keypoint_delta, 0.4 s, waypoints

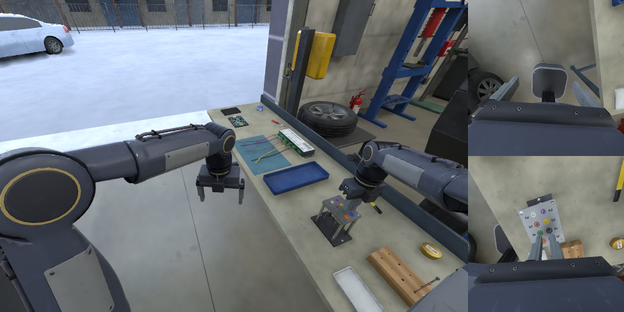R 389 524 392, 0 100 0, 99 0 15, 15. L -40 470 384, 0 100 0, 100 0 -9, 110. Base. Camera 686, 0 62 79, 100 0 0

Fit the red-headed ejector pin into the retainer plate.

R580506377500500500500500500 L500500500 B500500500
